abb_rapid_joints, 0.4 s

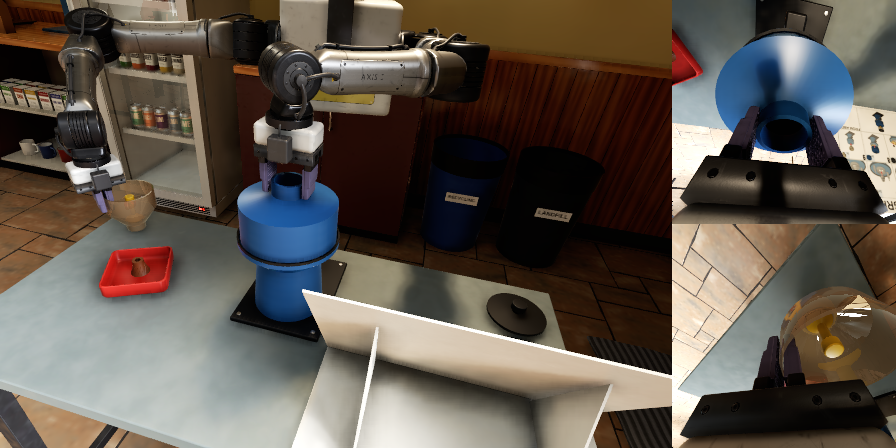R joints 102 80 -125 105 86 -67 -18, 415 -496 83, 0 0 -100, -69 73 0, 5. L joints 95 3 -91 65 95 -91 49, 592 -55 259, 0 -1 -100, 23 97 -1, 57. Torso joints 247. Camera 1156 25 552, -84 0 -54, -4 100 6
T_ROB_R: MoveAbsJ [102.0,79.8,-125.3,105.4,85.7,-66.9,-17.7], vmax, fine, tool0;
T_ROB_R: g_MoveTo 5.1;
T_ROB_L: MoveAbsJ [95.3,2.6,-90.8,65.0,95.2,-91.4,49.1], vmax, fine, tool0;
T_ROB_L: g_MoveTo 56.6;
Set_torso [247.0];

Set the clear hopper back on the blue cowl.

T_ROB_R: g_MoveTo 0.0;
T_ROB_L: MoveAbsJ [95.3,2.5,-90.6,64.9,95.1,-91.5,49.0], vmax, fine, tool0;
T_ROB_L: g_MoveTo 75.6;
